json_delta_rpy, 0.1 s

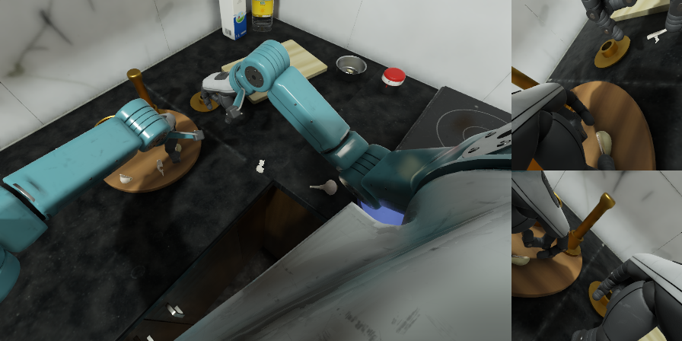R 553 -246 78, 14 3 -99, 96 24 14, 30, tips 15 16 125, 15 78 126, 6 44 74. L 563 -116 21, 0 0 -100, -93 36 0, 28, tips 16 -17 107, 16 -76 108, 6 -44 74. Base. Head -37 57. Camera 123 -42 531, 43 -32 -84, -60 -80 0

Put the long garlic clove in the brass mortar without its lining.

{"right": {"grip": 0.31}, "left": {"position": {"x": 0.0, "y": -0.1, "z": -2.5}}}
